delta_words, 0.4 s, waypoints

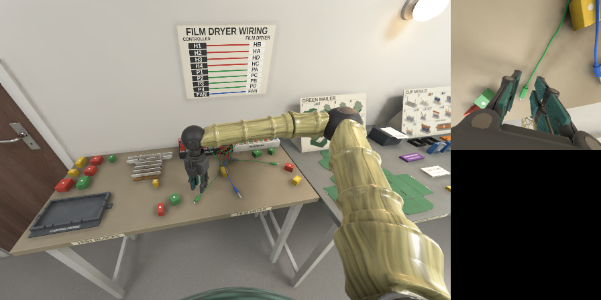R -110 555 475, -2 100 -3, 93 1 -36, 29. Base. Head -17 38. Camera 611, 0 61 79, 100 0 0

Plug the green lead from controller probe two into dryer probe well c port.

R left 1 down 2 near 1 tipaway 0 B500500500
